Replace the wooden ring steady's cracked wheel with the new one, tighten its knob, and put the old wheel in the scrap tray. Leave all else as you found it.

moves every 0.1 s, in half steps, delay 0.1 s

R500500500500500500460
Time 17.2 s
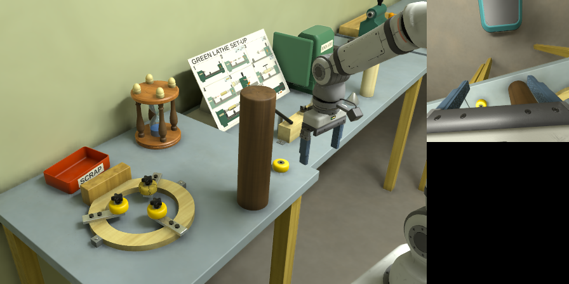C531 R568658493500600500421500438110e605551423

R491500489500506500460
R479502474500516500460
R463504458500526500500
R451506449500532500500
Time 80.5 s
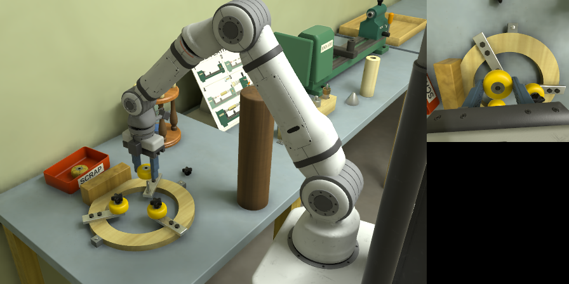C531 R453688512500600500583500445051e514569477

hold
hold
hold
hold
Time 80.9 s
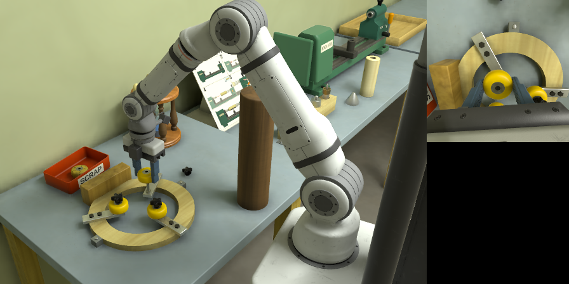C531 R453689512500600500583500445051e514569478

R500504500
R500506497
R500508497
R500506500
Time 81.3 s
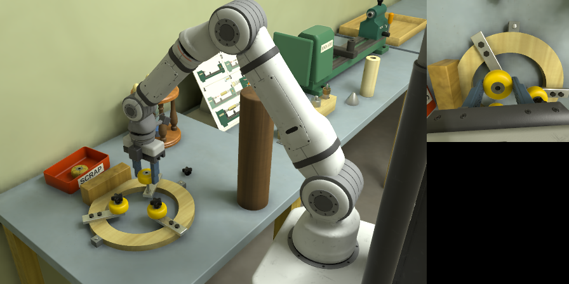C531 R453690512500600500583500445051e513569478

R501506502
R500506500
R502506499
hold
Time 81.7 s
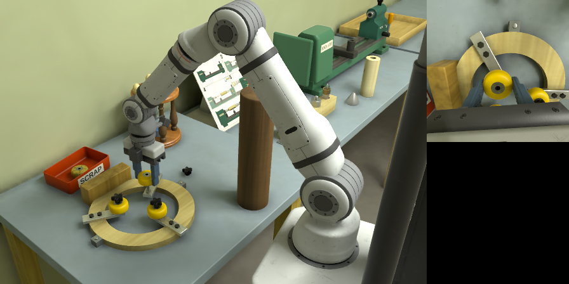C531 R453692512500600500583500445051e513570478

hold
R500498500
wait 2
R500504500
R500508500
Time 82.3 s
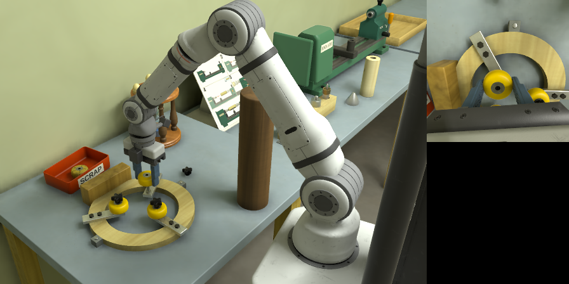C531 R453692512500600500583500445051e512570478

R500508500
R500504500
R500502500
R500502500
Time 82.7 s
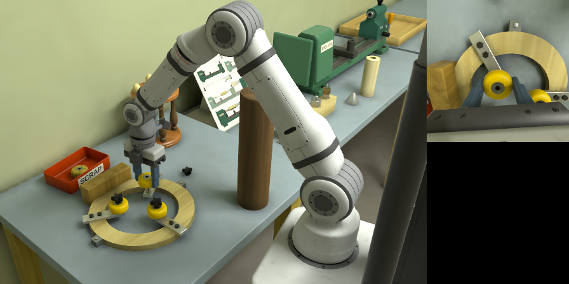C531 R453694512500600500583500445051e512571479

R500504500
R500504500
R500504500
hold
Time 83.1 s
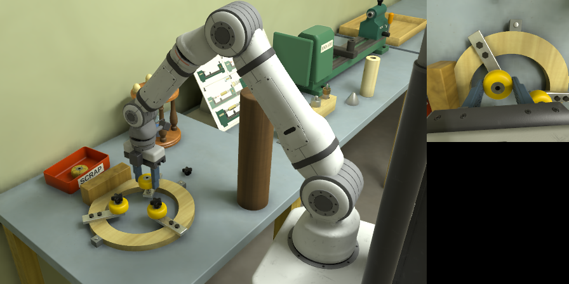C531 R453694512500600500583500445051e511571479

hold
hold
R502512499
R500524500
R500526500
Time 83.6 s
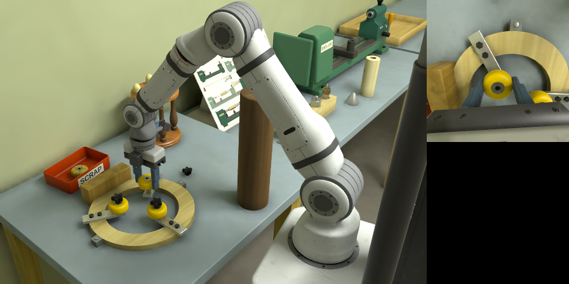C531 R453696512500600500583500445051e511572479

R500518500500500500512
hold
R502502499
hold
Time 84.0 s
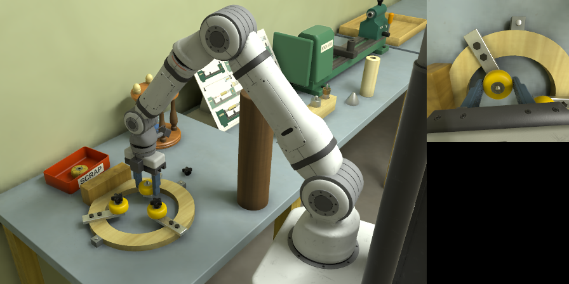C531 R453700512500600500583500445058e509574480

R500496500
R500478500
R503456503500498500500
R510442512500490500500
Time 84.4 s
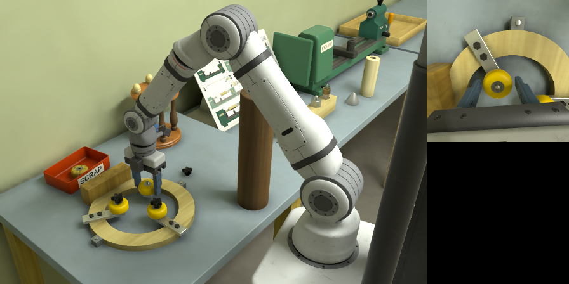C531 R453698512500600500583500445063e510573480

R524442527500484500483
R543462550500478500500
R559484570500476500500
R567498582500474500500
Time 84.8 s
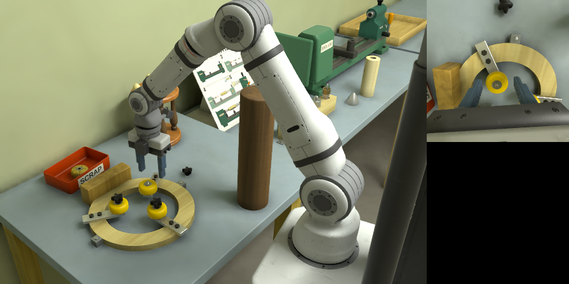C531 R458687518500600501589500454054e517568479

R567502582500474500500
R564512577500474500500
R558526569500476500500
R547542555502478499500
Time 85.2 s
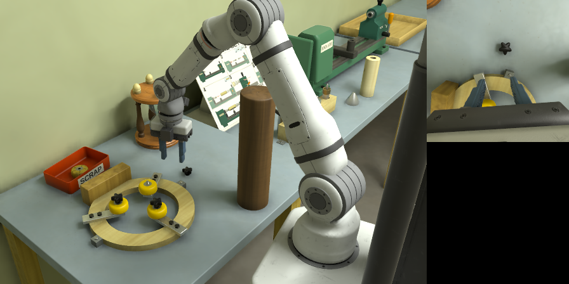C531 R472688535499600500596501472046e523568487

R533552540502480499500
R519552521502484499500
R508544509500490500500
R503526503500494500500
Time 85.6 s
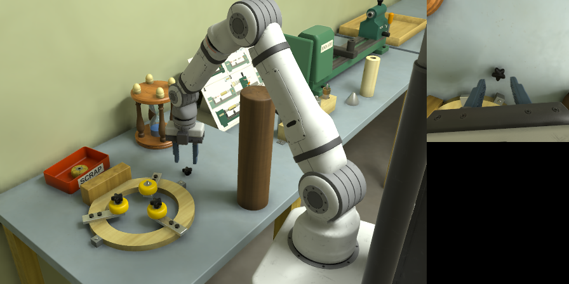C531 R480698544500600500599500486046e523573496

hold
hold
hold
hold
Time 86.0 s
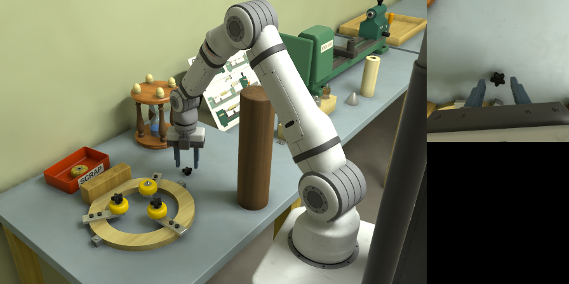C531 R480701545500600500599500489046e522575498

hold
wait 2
R499512498
R497526500
R497532500
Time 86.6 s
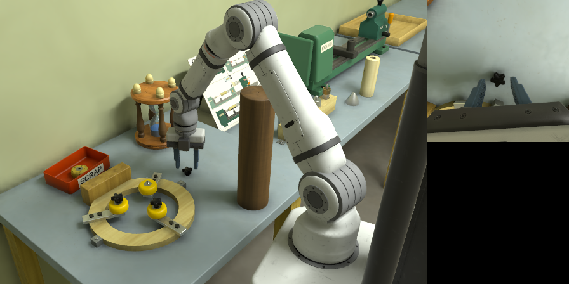C531 R480703545500600500599500489046e521575498

R500526500
R502514499
hold
hold
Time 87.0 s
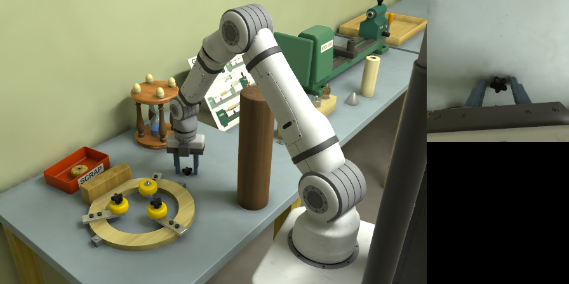C531 R480708545500600500599500489046e519578500

R500500500500500500460
R500500500500500500460
R500500500500500500460
R500500500500500500460
R500500500500500500467
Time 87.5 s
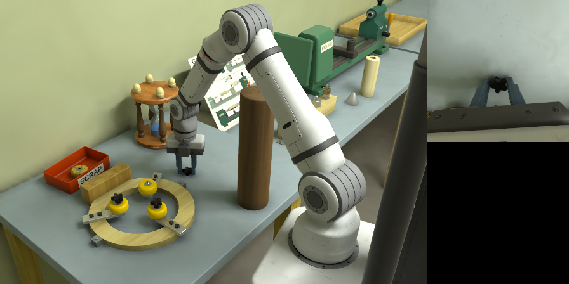C531 R479708545500600500599500489031e519578500

hold
R500496500
R500480500500498500500
R500460500500492500500
R496442495500480500500
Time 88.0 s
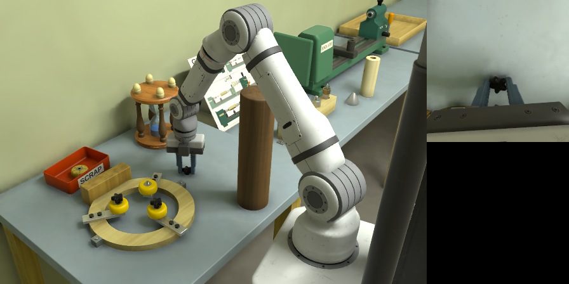C531 R479706545500600500599500489030e520577499

R494434489500470500500
R486434483500466500500
R479442474500466500500
R468452464500466500500
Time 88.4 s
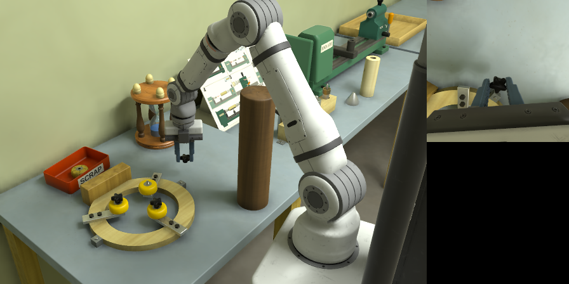C531 R478693543500600500600500509030e524571493

R464464455500466500500
R460476450500464500500
R459486449500464500500
R456492448500466500500
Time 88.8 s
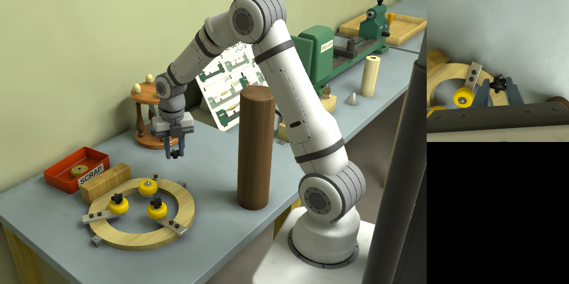C531 R471685534500600501594500534030e524567485

R454498447498466501500
R456502446498466501500
R457506447500466500500
R459510449500466500500
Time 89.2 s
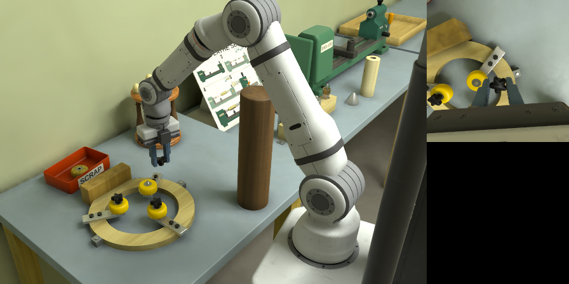C531 R461684522500600500582500557030e520567480

R461514455500468500500
R475520469498478501500
R487522484498488501500
R496516495
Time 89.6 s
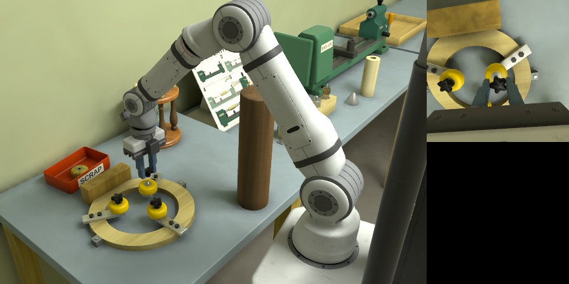C531 R453687513500600500568500574030e515568477

R500506500500498500500
R502500499
hold
hold
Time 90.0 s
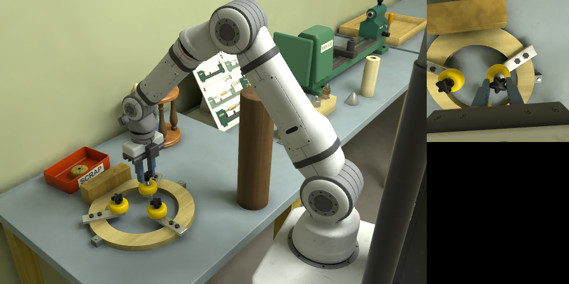C531 R453689512500600500566500575030e514569478

hold
R501502502
R501506502
R500510500
R500510500
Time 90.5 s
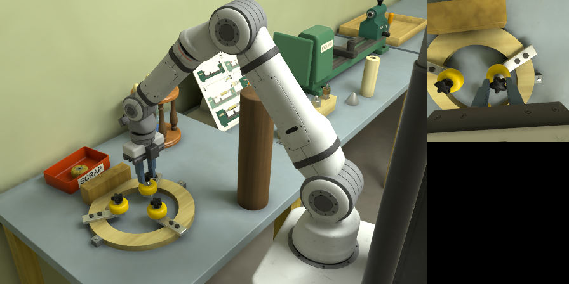C531 R453690512500600500566500575030e513569478

R502508499
R500506500500504500500
R500504500500526500500
R500504500500552500500
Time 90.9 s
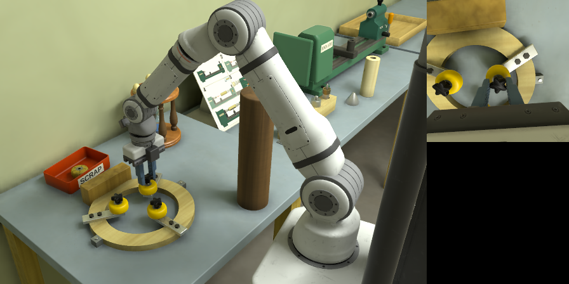C531 R453691512500600500568500573030e513570478

R500504500500580500500
R500504500500600500500
R500504500500608500500
R500504500500610500500
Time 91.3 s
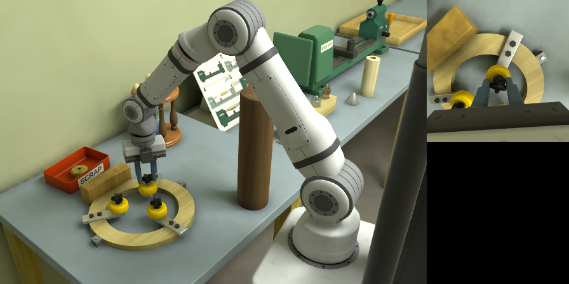C531 R453691512500600500598500521030e513570478

R500504500500610500500
R499504498500612500500
R499504498500612500500
R499504498500610500500
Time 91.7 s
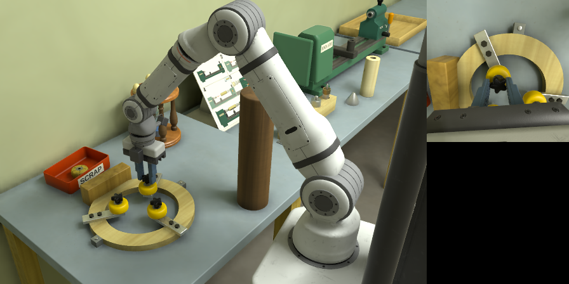C531 R453692513500600500582500443030e512570478

R499504498500610500500
R499504498500612500500
R499504498500612500500
R499504498500612500500
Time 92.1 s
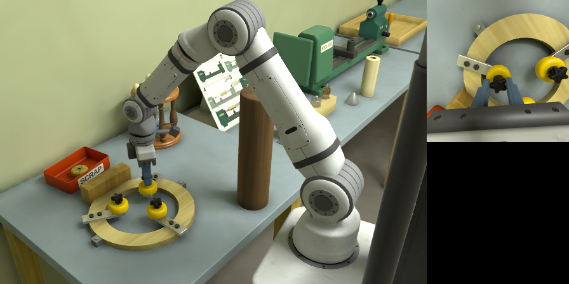C531 R453692513500600500516500401030e512570478

R499504498500610500500
R499504498500610500500
R499504498500612500500
R499504498500612500500
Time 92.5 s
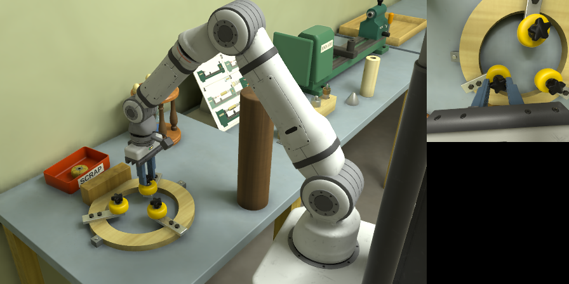C531 R453692513500600500440500420030e512570478

R499504498500610500500
R499504498500610500500
R499504498500612500500
R499504498500612500500
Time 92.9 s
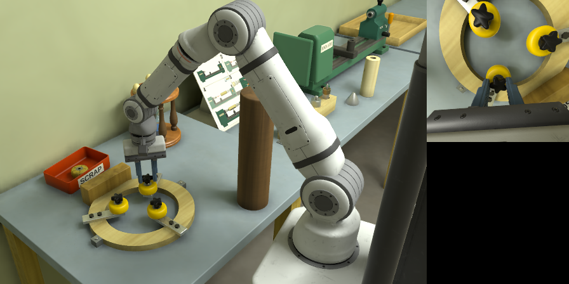C531 R453692513500600500401500489030e513570478

R499504498500612500500
R499504498500610500500
R499504498500610500500
R499504498500612500500
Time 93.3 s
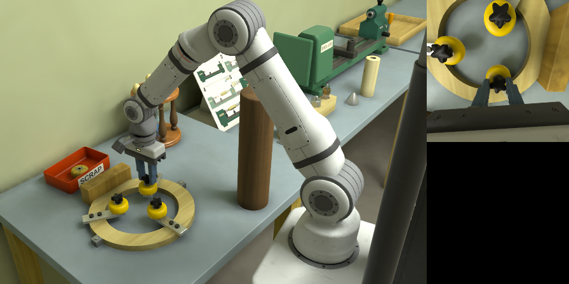C531 R453692512500600500423500564030e513570478

R499504498500612500500
R500504500500610500500
R500504500500610500500
R500504500500604500500
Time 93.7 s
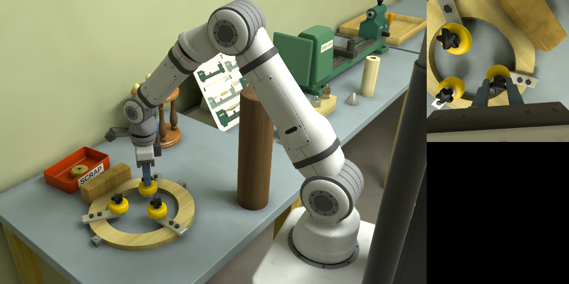C531 R453692512500600500494500600030e513570478

R500504500500566500500
R500504500500526500500
hold
hold
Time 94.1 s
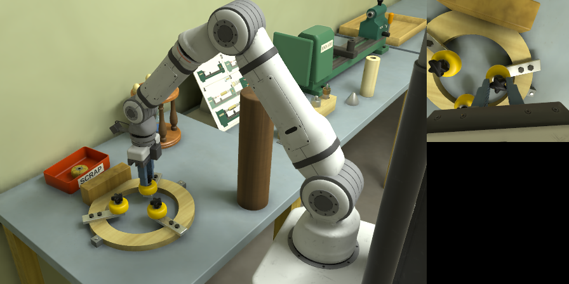C531 R453692512500600500533500595030e513570478

R500504500500500500513
R500504500500490500500
R500504500500452500500
R500504500500412500500
R501500502500392500500
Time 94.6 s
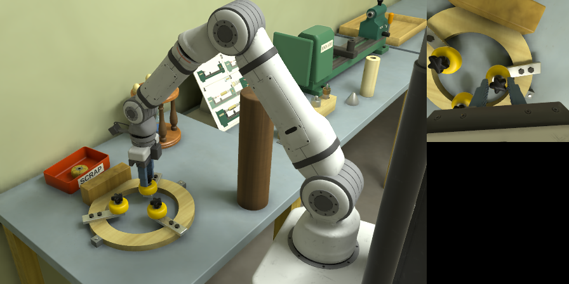C531 R453692512500600500518500598039e512570478

R501498502500388500500
R500498500500386500500
R500498500500386500500
R500498500500388500500
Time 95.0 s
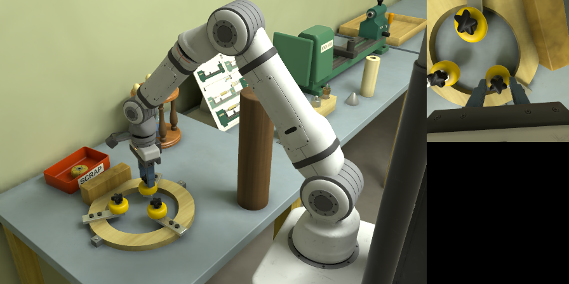C531 R453692512500600500441500581043e512570478

R500500500500388500500
R498500501500388500500
R500500500500388500500
R500498500500388500500
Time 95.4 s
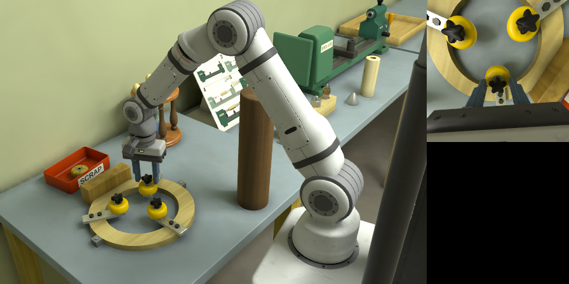C531 R453692513500600500401500511043e512570478

R500498500500388500500
R500500500500386500500
R500500500500386500500
R502500499500388500500
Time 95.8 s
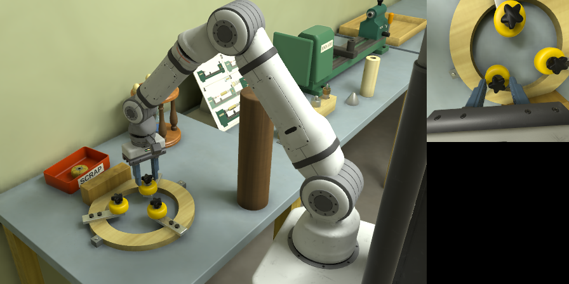C531 R453692513500600500425500434043e512570478

R500498497500388500500
R499498498500388500500
R500500500500388500500
R503500500500388500500
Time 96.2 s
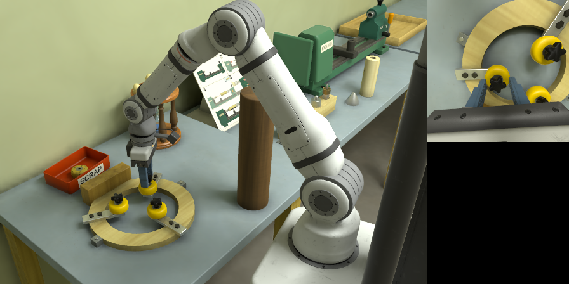C531 R453692512500600500509500400043e512570478

R503500500500388500500
R500498500501388502500
R500500500501386502500
R500500500500386500500
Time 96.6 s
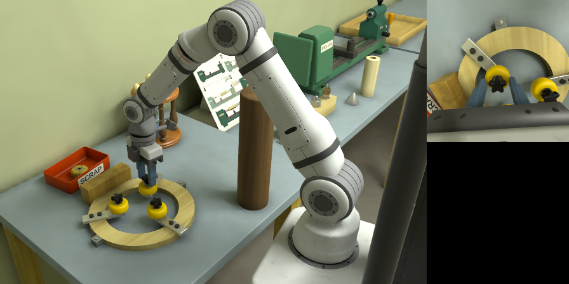C531 R453692512500600500573500431043e513570478

R501498502502388499500
R501498502500388500500
R502498499500392500500
R500500500500410500500
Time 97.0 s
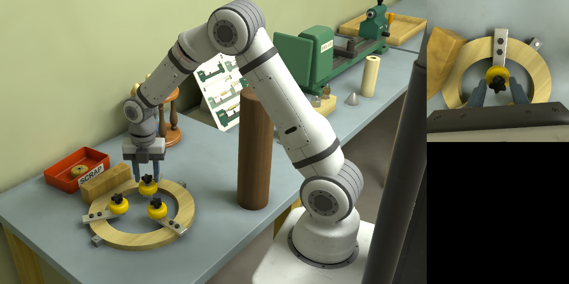C531 R453692513500600500600500508043e513570478

R500500500500432500460
R500500500500462500460
R500500500500490500460
R500500500500522500467
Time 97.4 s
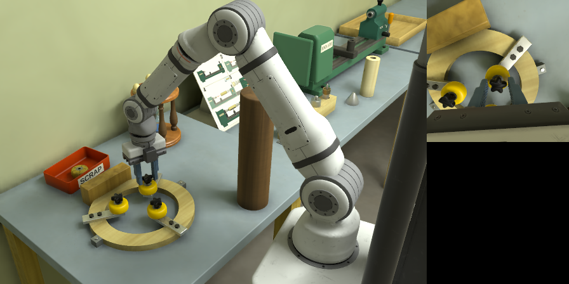C531 R453692513500600500583500556033e513570478

R500500500500550500500
R499500498500580500500
R499500498500602500500
R499500498500612500500
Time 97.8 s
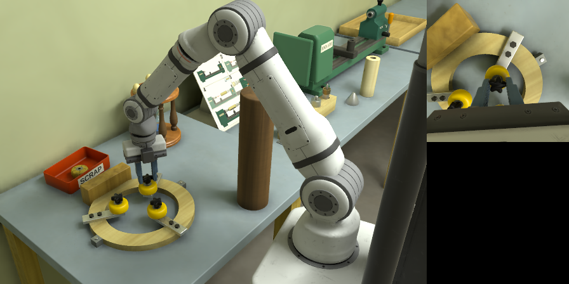C531 R453692513500600500597500526030e513570478

R499500498500614500500
R499500498500614500500
R499500498500612500500
R499500498500612500500
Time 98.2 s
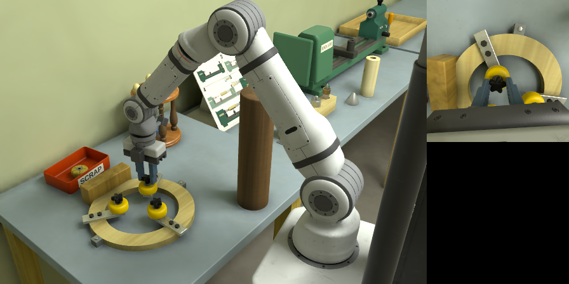C531 R453692512500600500584500446030e513570478

R499500498500614500500
R497500500500614500500
R497500500501612502500
R497500500501612502500
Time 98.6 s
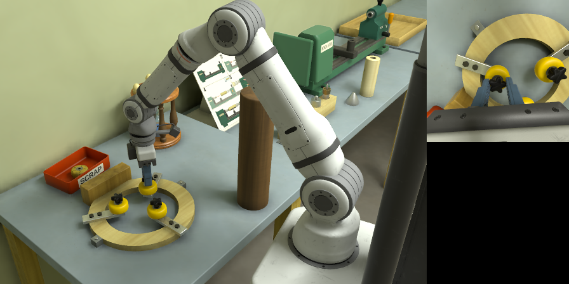C531 R453692512500600499516499401030e512570478

R498500501500614500500
R498500501502614499500
R498500501502612499500
R498500501500612500500
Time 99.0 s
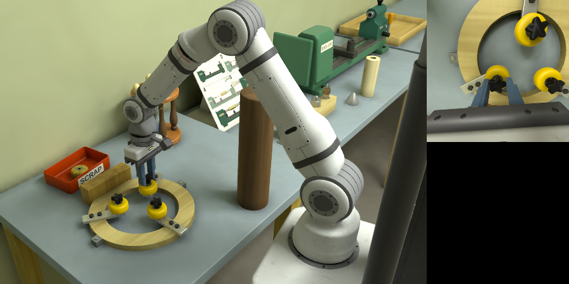C531 R453692512500600500437500422030e512570478

R498500501500614500500
R498500501500614500500
R498500501500612500500
R500500500500612500500
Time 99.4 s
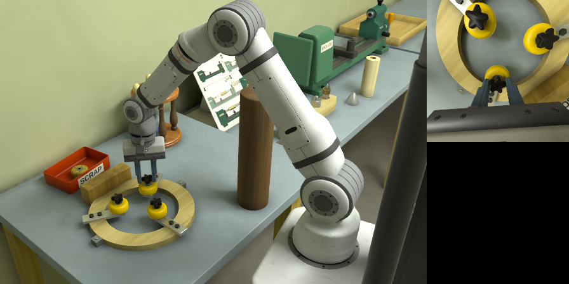C531 R453692512500600500400500494030e512570478

R500500500500614500500
R500500500499614498500
R500500500500614500500
R500500500500612500500
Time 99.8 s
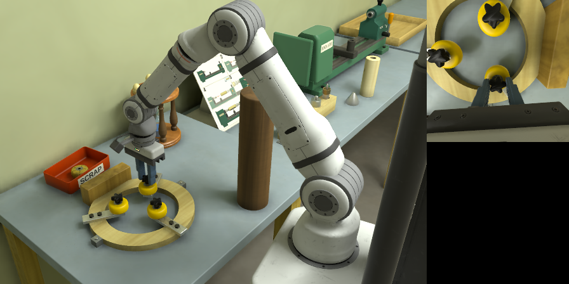C531 R453692513500600500428500570030e512570478

R500500500498612501500
R500500500500614500500
R500500500500606500500
R500500500498566501500
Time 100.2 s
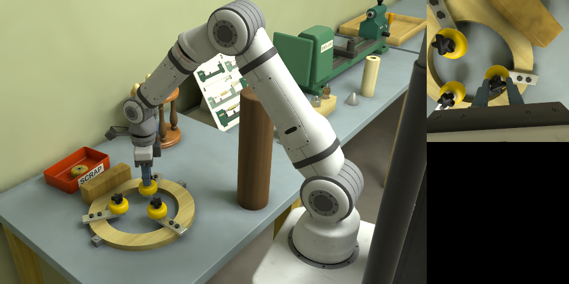C531 R453692513500600500504500600030e512570478

R500500500500526500500
hold
hold
R500500500500498500513
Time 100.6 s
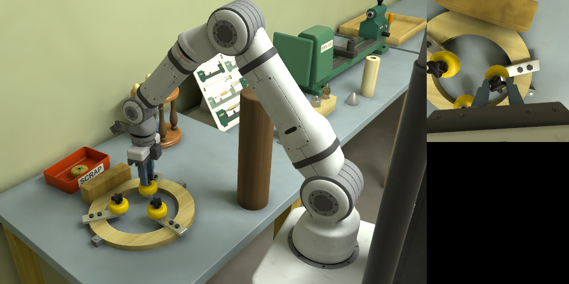C531 R453692513500600500533500594030e512570478

R500500500500488500500
R499500498500450500500
R497500500500410500500
R500500500500392500500
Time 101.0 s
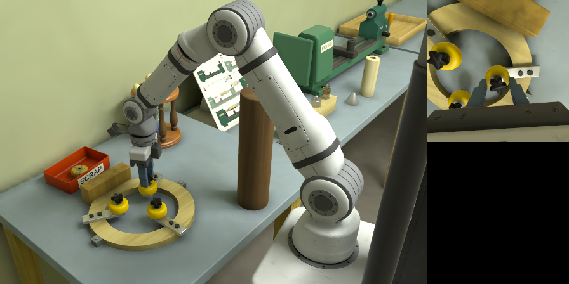C531 R453692513500600500509500600043e512570478

R500500500500388500500
R500498500500386500500
R500498500500386500500
R502500499500388500500
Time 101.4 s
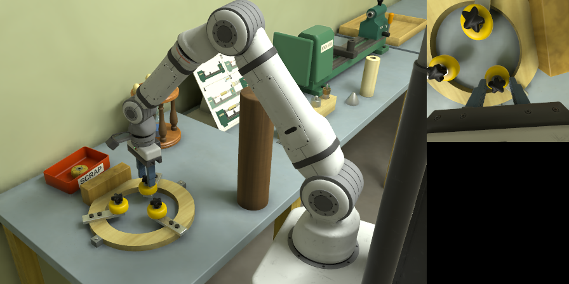C531 R453692513500600501432500574043e512570478

R502500499500388500500
R500500500500386500500
R500500500499386498500
R502500499499388498500
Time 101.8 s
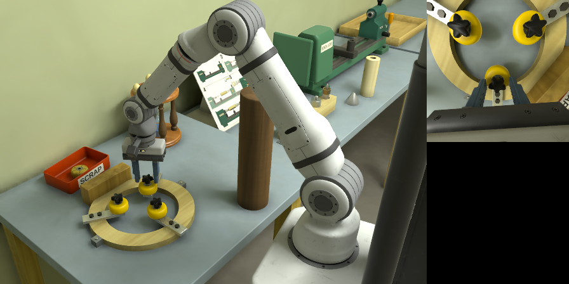C531 R453692513500600500400500499043e512570478

R502500499500388500500
R500498500500386500500
R500498500500386500500
R500500500500386500500
